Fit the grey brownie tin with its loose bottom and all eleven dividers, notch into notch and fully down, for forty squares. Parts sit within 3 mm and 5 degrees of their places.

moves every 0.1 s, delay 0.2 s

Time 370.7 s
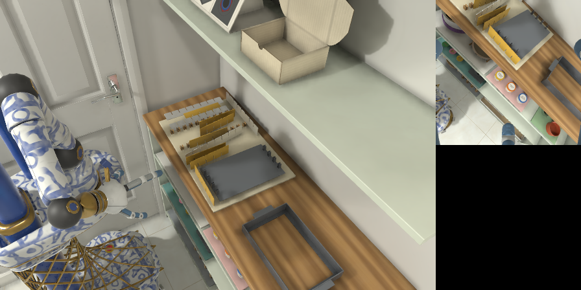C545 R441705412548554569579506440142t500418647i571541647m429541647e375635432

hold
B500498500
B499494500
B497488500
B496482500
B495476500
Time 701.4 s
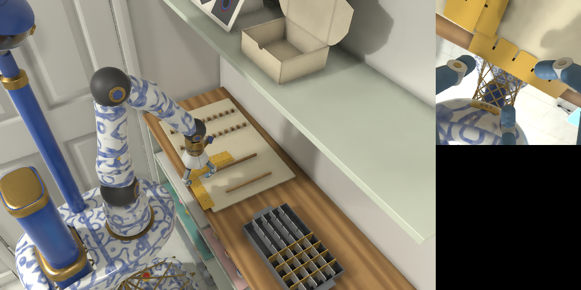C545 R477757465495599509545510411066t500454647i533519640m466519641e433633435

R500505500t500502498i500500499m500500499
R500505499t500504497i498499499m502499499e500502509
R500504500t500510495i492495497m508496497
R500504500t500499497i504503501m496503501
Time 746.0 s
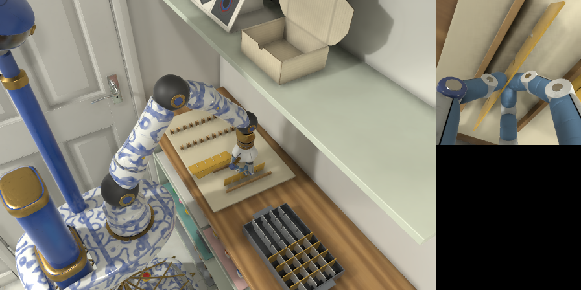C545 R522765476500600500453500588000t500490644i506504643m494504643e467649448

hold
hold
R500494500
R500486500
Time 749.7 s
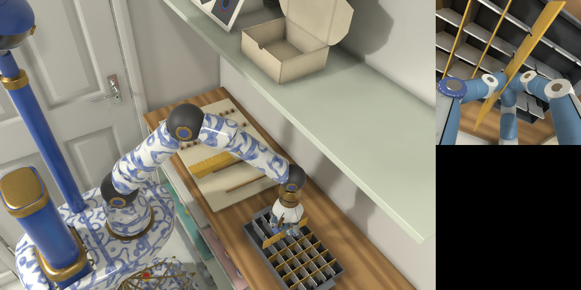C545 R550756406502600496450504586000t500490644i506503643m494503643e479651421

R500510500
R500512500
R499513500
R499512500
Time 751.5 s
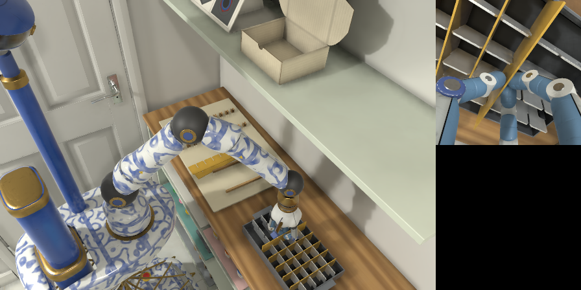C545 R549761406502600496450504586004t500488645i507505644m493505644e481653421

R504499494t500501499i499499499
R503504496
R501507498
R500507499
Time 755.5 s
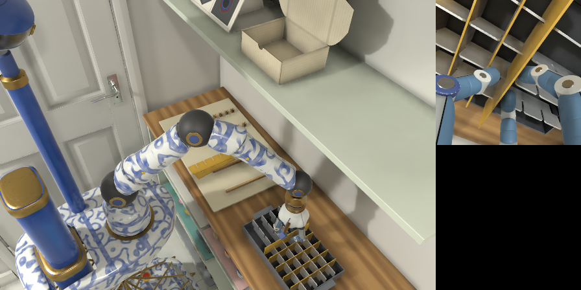C545 R555762406503600496450505586023t500481646i518510647m483509647e485657422

R499500501t500498501
R499497501
R500496501t500498501
R500497500
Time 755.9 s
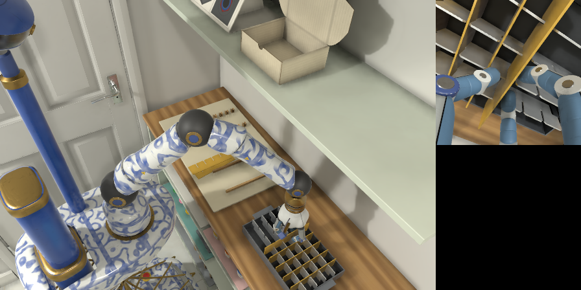C545 R555762406503600496450505586023t500480646i518510647m483509647e485657422

Rt500501500
Rt500501500
R500499500
R500493500
R501488501
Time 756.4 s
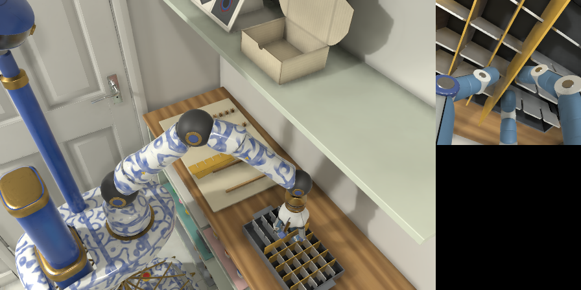C545 R555761406502600496450504586023t500480647i518510647m483509647e485656422

R506489507
R512493513
R514496515
R511498513
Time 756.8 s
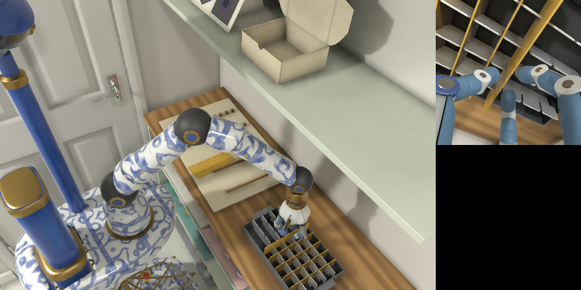C545 R556758407503600496450504586023t500480647i518510647m483509647e484656422

R506499507
hold
R500500500
Rt500503500i497498500m502499500
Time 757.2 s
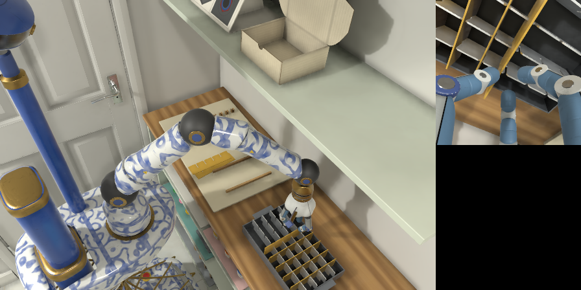C545 R560757412502600496450505586023t500480647i518510647m483509647e486658424

Rt500505500i495497500m504498500
Rt500505500i495497500
Rt500505500i494497500m505497500
Rt500505500i494497500m504497500
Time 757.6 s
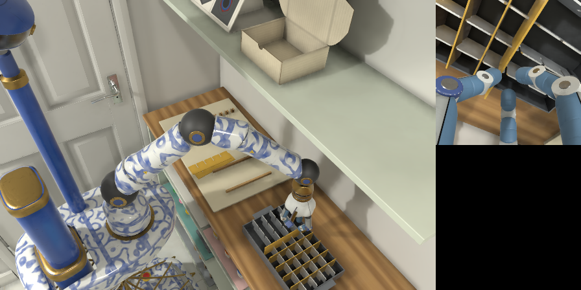C545 R560757412502600496450505586017t500484647i515508647m486508647e486658424

Rt500505500i494497500m505497500
Rt500505500i494497499m505497500
Rt500505500i494497499m505497500
Rt500506500m505497500
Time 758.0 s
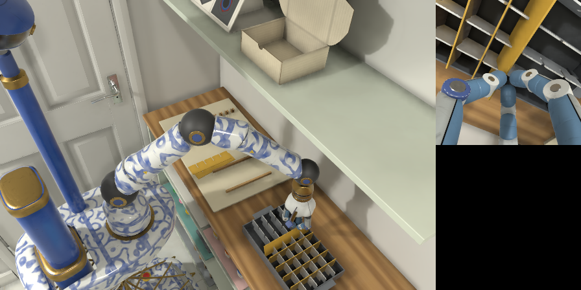C545 R560757412502600496450505586006t500489647i509505647m490506647e486658424

Rt500504498i495497497m505497497
Rt500506497i493495496m507496496
Rm507496496
R500501500
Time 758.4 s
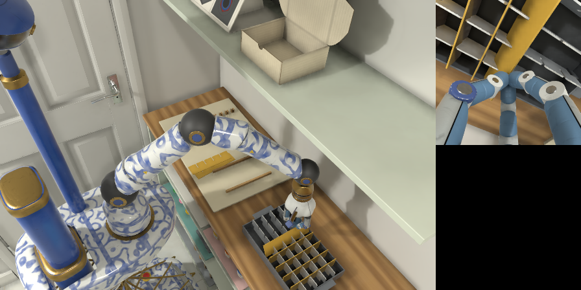C545 R560757412502600496450505586000t500493647i506504647m493504648e486658424

R500507500
R500513500
R500514500t500508497i490494495m510495495
R500512500
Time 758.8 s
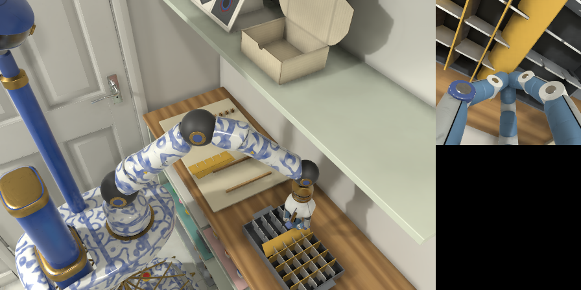C545 R560759412502600496450504586000t500494647i505503647m493504647e487658424

R501513498
R502512497t500504498i490492494m510492494
Ri490491493
Rt500505497i489490492m511491492
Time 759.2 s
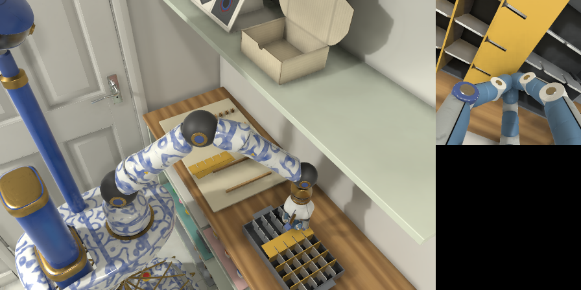C545 R560761413503600496449504586000t500498646i505506648m494507648e488660424

R501506497t500507496i486489490m513489491
R501501497t500508496i484487490m515488490
R501500497t500509495i484487489m516487489
Ri483486488m517487488
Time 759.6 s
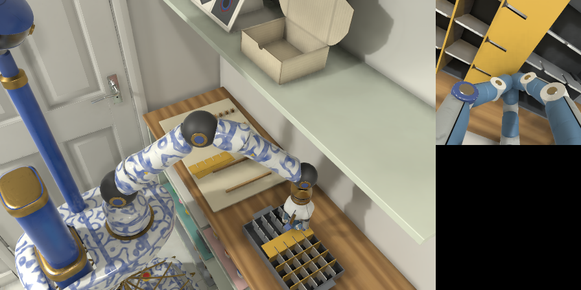C545 R560761413502600497449504586000t500498645i505507648m494507648e488660424

Rt500510494i482486487m518486487
Rt500511493i481485485m520485486
R501500497
R501495497500501500500t500502497i490490491m511490491
R501490497500503500500t500485501i507500497m494500497
R501489497501508500500t500475502i519507499m482507499
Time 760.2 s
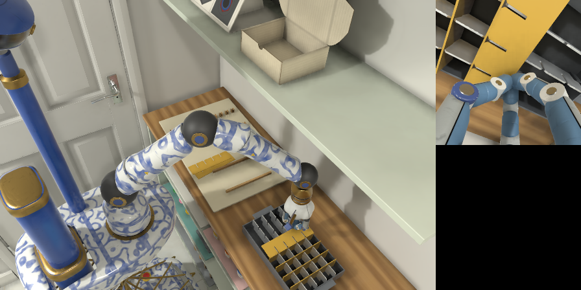C545 R560761413502600497449504586000t500497645i505507648m494507648e488660424

R501493498502515501500t500478502i520509500m480509500
R501495499503521502500t500485501i516508501
R500495500504525502500
R499495499504528501500m497501500
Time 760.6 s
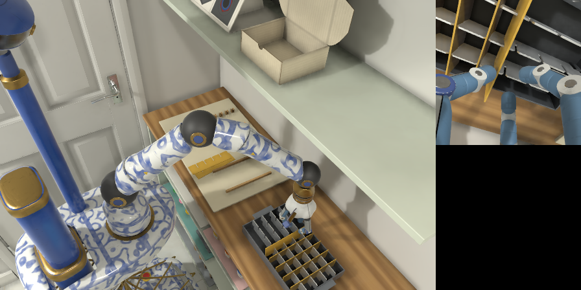C545 R560757412501600498463502593034t500474647i521513646m478513647e487659424

R499495499505530500500
R499495499505530500500
R498495498505530500500
R497496497505530500500e495496503
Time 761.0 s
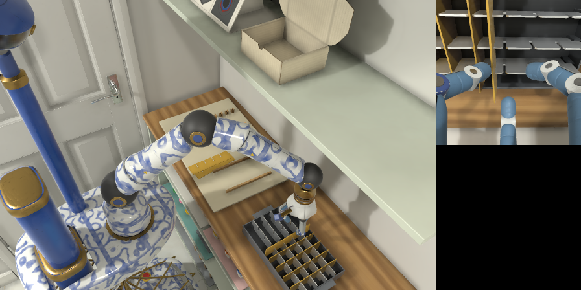C545 R560756412500600503498497600044t500470647i526515646m474515647e487659424

R496497497505530499500e494494504
R496498497505530498500e492493503
R496498497505531497500
R496498497504531497500
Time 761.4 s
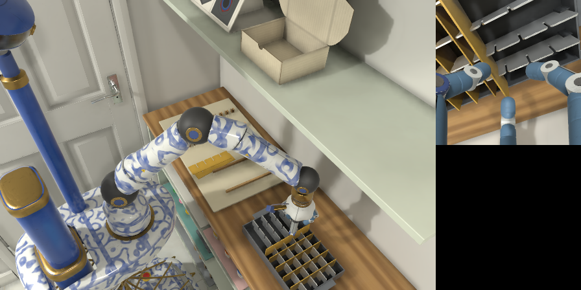C545 R559754411505599510545489589044t500470647i526515646m474515647e485657425

R495499497504530497500
R495499497503530497500
R496500497503530496500
R496500498502530496500
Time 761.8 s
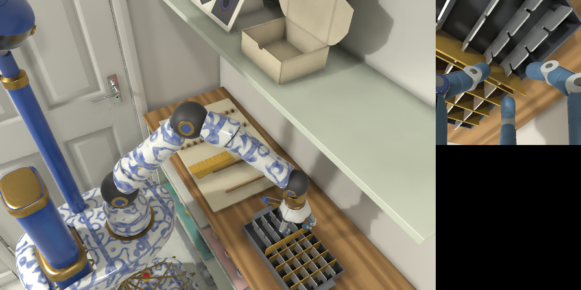C545 R557754410515598511578482560044t500470647i526515646m474515647e481653426

R495500498502530496500
R495499498502530495500
R495500498501530495500
R496501498500531496500
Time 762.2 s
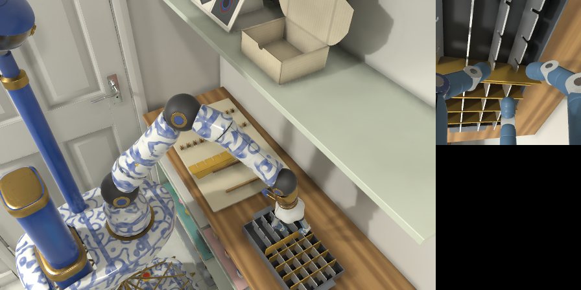C545 R556754409524597505595475521044t500470647i526515646m474515647e477650430

R496501499500531496500
R496501499499530495500e495503530
R496500499499530495500
R496501499498530496500
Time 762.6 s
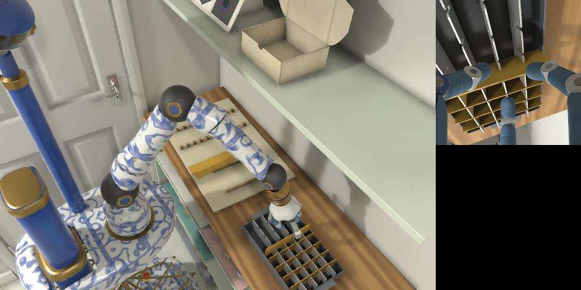C545 R554754408531595493593469479044t500470647i526515646m474515647e473649437

R496502498498531496500
R496502498497529497500
R496501499497527497500
R497501499497523498500
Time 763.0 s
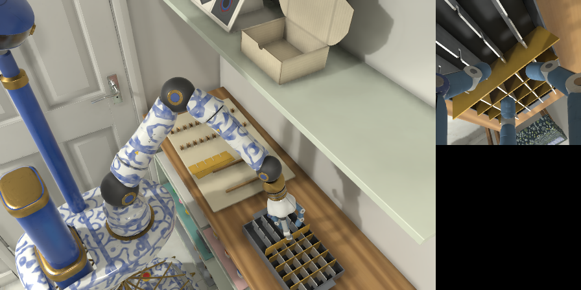C545 R553754406530593477573462443044t500470647i526515646m474515647e472652451

R498501499498520498500
R498501499498515499500
R498500499498510499500
R499500499
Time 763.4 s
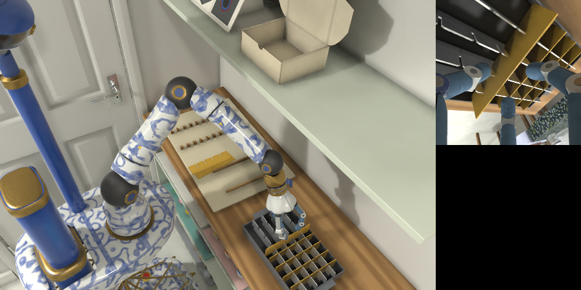C545 R551754406524591465551458425044t500470647i526515646m474515647e473661463

hold
R500500500500500500500
hold
R500500500t500504499i498499500m503499500
R501500499502500501500t500510499i493496500m508496500
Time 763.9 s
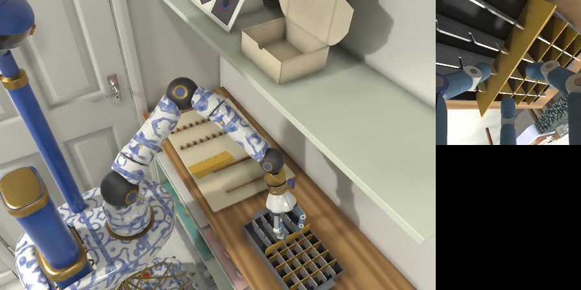C545 R551754405522590462545456422044t500470647i526515646m474515647e473664467

R501500498504500503500t500513500i490494500m511494500
R502499496507500504500t500510500i490494500m510494500
R502499495509500505500t500502499i496498498m505497498
R503499494511500507500t500508496i489494495m511494494
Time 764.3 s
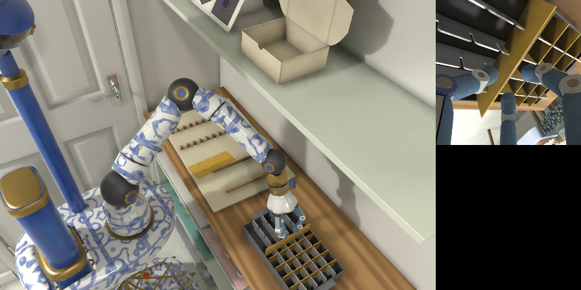C545 R551754405520592466546460421026t500481647i519511647m481511647e474664465

R503499494512500508500t500501500i499500500m501500500
R504499494513499509500t500505499i494497498m506496498
R503499494514499508500t500508497i490494495m510494495
R503499494512500507500t500513493i484490490m517490489
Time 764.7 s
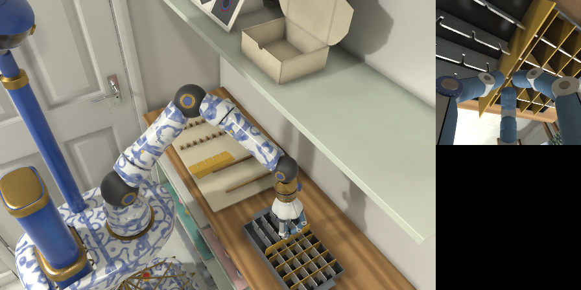C545 R552754403510597480549478416012t500486645i512507645m488507645e480662455

R502499495510500506500t500497501i503502502m497502502
R502499497507500505500t500492504i507505505m492505505
R501500497505500503500t500493504
R501504498503500501500e505506496
